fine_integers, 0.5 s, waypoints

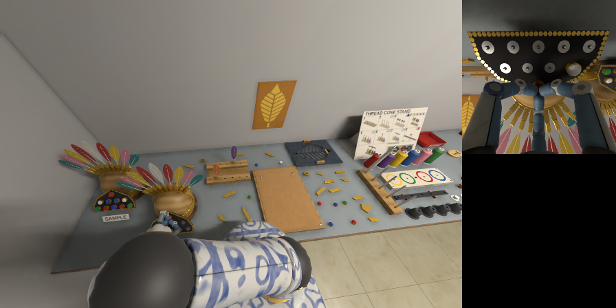R 272 377 951, 79 0 -61, 31 86 40, 5, tips 0 -11 131, 8 5 131, -9 5 131. Base. Camera 18 143 1609, 67 -7 -74, -11 -99 0
27204,37737,95130,5860,21693,2926,456,0,-1114,13136,849,456,13085,-891,465,13120,0,0,0

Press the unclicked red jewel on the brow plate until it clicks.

28816,37763,93930,5857,21693,2924,1032,0,-1269,13324,1175,661,13355,-1127,611,13258,-23,-1,9
